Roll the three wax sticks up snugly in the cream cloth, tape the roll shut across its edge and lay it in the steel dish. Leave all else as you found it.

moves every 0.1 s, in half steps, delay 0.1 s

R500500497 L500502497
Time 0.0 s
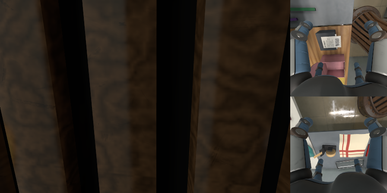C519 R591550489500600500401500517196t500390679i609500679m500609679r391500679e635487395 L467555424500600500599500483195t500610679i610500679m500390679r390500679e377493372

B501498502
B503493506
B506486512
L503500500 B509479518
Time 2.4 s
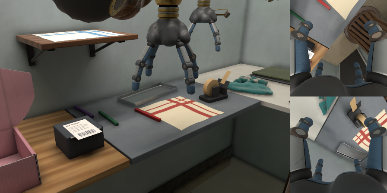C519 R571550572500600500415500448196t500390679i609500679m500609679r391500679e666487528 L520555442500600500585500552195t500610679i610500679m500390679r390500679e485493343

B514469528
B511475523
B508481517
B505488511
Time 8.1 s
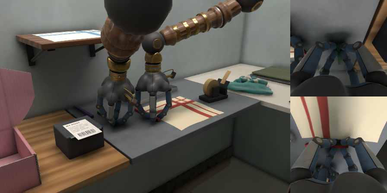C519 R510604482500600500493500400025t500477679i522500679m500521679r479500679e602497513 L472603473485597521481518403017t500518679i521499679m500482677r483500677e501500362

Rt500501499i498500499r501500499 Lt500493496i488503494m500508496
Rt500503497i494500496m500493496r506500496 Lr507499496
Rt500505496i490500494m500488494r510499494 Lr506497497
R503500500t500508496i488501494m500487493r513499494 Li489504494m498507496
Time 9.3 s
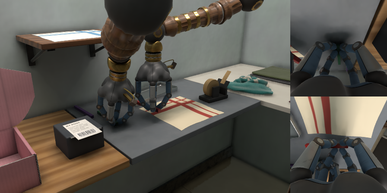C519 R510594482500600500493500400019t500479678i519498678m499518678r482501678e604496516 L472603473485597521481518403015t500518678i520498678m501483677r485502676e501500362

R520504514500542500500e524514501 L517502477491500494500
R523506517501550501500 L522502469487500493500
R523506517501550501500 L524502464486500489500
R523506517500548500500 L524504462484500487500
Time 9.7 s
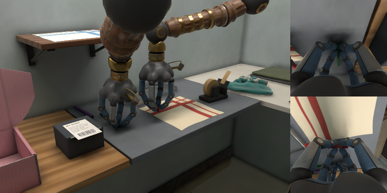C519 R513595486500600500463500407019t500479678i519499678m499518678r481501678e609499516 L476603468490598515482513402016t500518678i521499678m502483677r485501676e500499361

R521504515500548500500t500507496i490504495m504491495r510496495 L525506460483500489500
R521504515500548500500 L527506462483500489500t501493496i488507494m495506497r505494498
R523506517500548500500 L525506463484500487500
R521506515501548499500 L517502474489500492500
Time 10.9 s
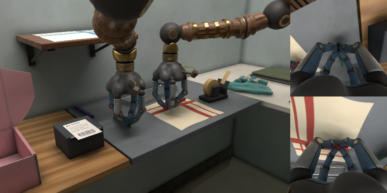C519 R528598497500600500400500500020t500480678i519499678m499519678r482501678e631513504 L488597458500600500448500414007t500515677i514497675m500488674r489501674e495494359

R516520510501530501500 L528492505500548500500i496503498m500502499e506506503
R509526506501516499500 L527494504500548500500e506506503
R503528503 L524494504500544500500t500496498e506504503
R501518499 L516496504500528500500e504504504
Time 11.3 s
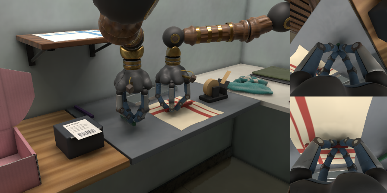C519 R529602498500600500401500515020t500480678i519499678m499519678r482501678e632515502 L493595459500600500424500435007t500515677i514497675m500488674r489501674e496495359

hold
Ri489506495m506490495r509493495
hold
L503502497
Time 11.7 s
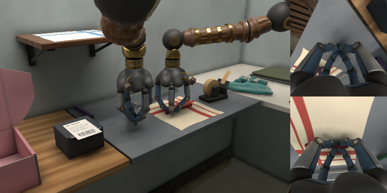C519 R530604498500600500401500514020t500479678i519499678m499518678r482501678e632514502 L494595459500600500419500442008t500515677i514498675m500488674r489501674e496495359

L504512490
L506522483
L507526482
L507526484
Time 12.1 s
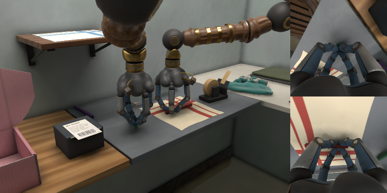C519 R530604498500600500401500514020t500479678i519499679m499518678r482500678e632514502 L494598456500600500419500442007t500515677i514498675m500488674r489501674e497496358

Ri489506494m507490495 L507522484
L506518489
L504510493i496500499m500503499r503500499
L503504497
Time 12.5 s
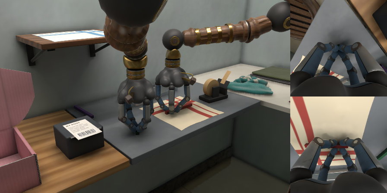C519 R530604498500600500401500514020t500479678i519499679m499518678r482500678e632514502 L495602454500600500419500441006t500513676i512500674m500488674r489500674e499496356

hold
Lt500497499m500504498r503500499
Lt500504502i508500504m500494503r492500504
Re503506486 Lt500501501i503500502m500498501r497500502
Re505510472 Lt500498499i498500500m500503499r501500500
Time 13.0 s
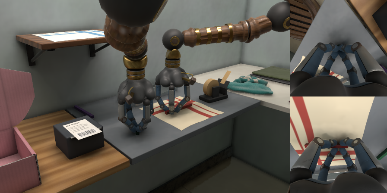C519 R529604498500600500401500514020t500479678i519499678m499518678r482500678e632515501 L495602454500600500419500441010t500515677i513500675m500485676r488500675e499496356

Re504510467 Lt500495497i496500498m500507496r504500498
Re503510469 Lm500506497
Ri489507493e503508472 Lt500497498i498500499m500504498r502500499
Re501506473 Lt500498499
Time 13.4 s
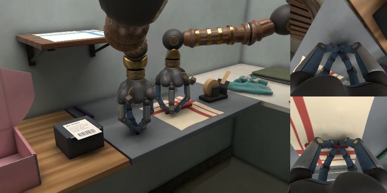C519 R530604498501600500401501514020t500479678i519499678m499518678r482500678e632517494 L495602454500600500419500441006t500513676i511500674m500487675r489500674e499496356

Re501506476 Lt500497499m500504498r502500499
Re501506476
Re500504477
Re500504477 Lt500505503i507500505m500495504r493500505
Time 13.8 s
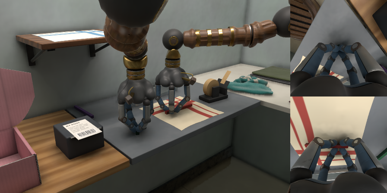C519 R529604498500600500401500514020t500479678i519499678m499518678r482500678e632518489 L495602454500600500419500441006t500513676i511500674m500487675r489500674e499496356

Lt500502501i506500503m500497502r494500503
Re500502483 Lt500499499i501500501m500502499r499500501
Re498502479
R501502499 Lt500503502i506500505m500497502r494500505
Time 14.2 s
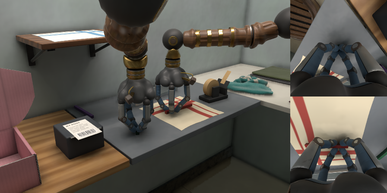C519 R530604498500600500401500514020t500479678i519499678m499518678r482500678e632519486 L495602454500600500419500441009t500514677i512500675m500486677r488500675e499496356

Rt500504498i493504497m504494497r506496497e500502486 L503500500t500509502i514500506m500491503r486500506
Rt500501500i499501500m501499500r501499500 L501486501t500514502i523500506m500486503r478500506
R501496499t500499500i501500500m500501500r499500500 L499480504500494500500t500514500i527499504m500486501r473500504
R501484501t500499500i501500500m500502500r498500500 L496486513500478500500i513500500r486500500
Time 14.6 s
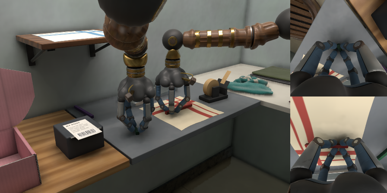C519 R529603498501600500401501514021t500478679i520498679m499519679r480501679e631519483 L495599454500600500420500440032t500527679i530500680m500475679r470500680e499496355

R503470500t500498499i502501499m501502499r498499499 L494496520500466500500i502500499m500494500r497500499
R506456500t500497500i503501500m501503500r498499500 L493502524499464501500i496500499r504500499
R520454503503502503500t500492500i509501500m501510500r491499500 L490502524499464501500
R554468502509502508500t500487500i515501500m501516500r486499500 L492502523500464500500e524524524
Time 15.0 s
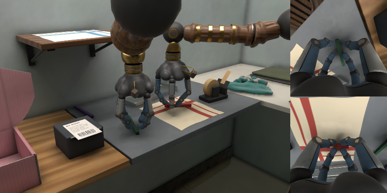C519 R530596498500600501401500514026t500476678i522499678m499522678r478501678e632519482 L493599458500600500436500423042t500531679i532500679m500469679r467500679e504500358

R582484502514500514500t500483500i518501500m501519500r481500500 L494502520500470500500
R592494501517500517500t500484501i518501501m501518501r482500501 L499502510501484501500
R592498501517500514500r487500501e610506409
R595502504520502514500e614496424
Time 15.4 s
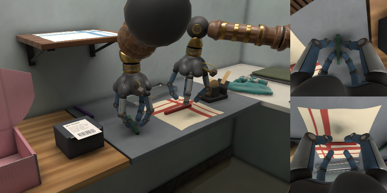C519 R549591499488599512402486514068t500456679i543500679m500543679r457500679e657524461 L492599462500600500451500413043t500531679i531500679m500469679r469500679e508505362

R600504506521502515500e627486434
R608504508520500517500e632476434
R609502506520500517500
R606504503520502517500 L503500500
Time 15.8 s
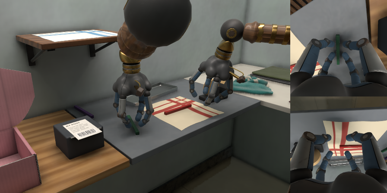C519 R571591501476594526404473511072t500454679i546500679m500546679r454500679e685519446 L491599462500600500451500413043t500531679i531500679m500469679r469500679e508505362

R599512505520502517500
R589520506518500515500
R555516504513500510500
R520506500
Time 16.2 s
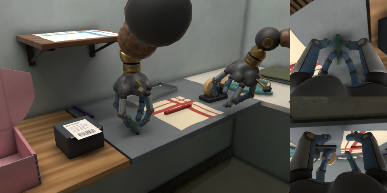C519 R589593502467587537408462508072t500454679i546500679m500546679r454500679e704509435 L492599462500600500451500413043t500531679i531500679m500469679r469500679e508505362

hold
hold
hold
hold
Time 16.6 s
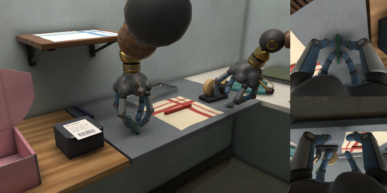C519 R589593502467586538408462508072t500454679i546500679m500546679r454500679e704509434 L492599462500600500451500413043t500531679i531500679m500469679r469500679e508505362

R500504500
R500506500
hold
R501502499
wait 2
L503520500t500496500i495500500m500505500r505500500
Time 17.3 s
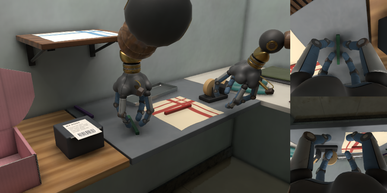C519 R588594502467586538408462508072t500454679i546500679m500546679r454500679e704509434 L492599462500600500451500413043t500531679i531500679m500469679r469500679e508505362

L504536501
L503528503t500496500i494500500m500505500r506500500
Lt500496501i494500500m500506500r506500500
L501504499t500496501i494500500m500506500r506500500
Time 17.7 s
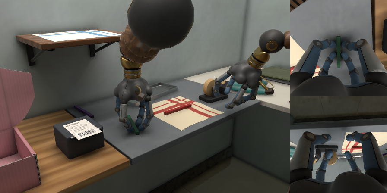C519 R588594502467586538408462508072t500454679i546500679m500546679r454500679e704509434 L492604462500600500451500413034t500527679i526500679m500474679r474500679e509506364

Lt500495500i494500500m500506500r506500500
Lt500494500i494500500m500506500r506500500
L500504500t500494499i494500499m500506499r501500499
Lt500498499i496500498m500504498r504499498
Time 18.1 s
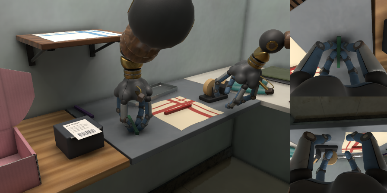C519 R589594502467586538408462508072t500454679i546500679m500546679r454500679e704509434 L492604462500600500451500413023t500522680i521500680m500479680r479501680e510506363

L500504500t500496497i492500495m500508495r509499495
L501500499t500493495i488501493m499512493r514499493
L501490499
L500462500
